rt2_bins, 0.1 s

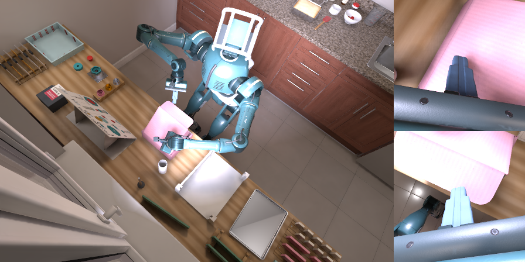R 379 -29 248, 33 33 -88, 71 -71 1, 0. L 551 88 134, 0 -53 -85, -86 -43 27, 0. Base. Camera 887 500 1357, -39 -25 -89, -74 66 14

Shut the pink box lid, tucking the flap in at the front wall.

0 129 136 130 129 128 121 255 128 128 128 128 128 128 255 128 128 128
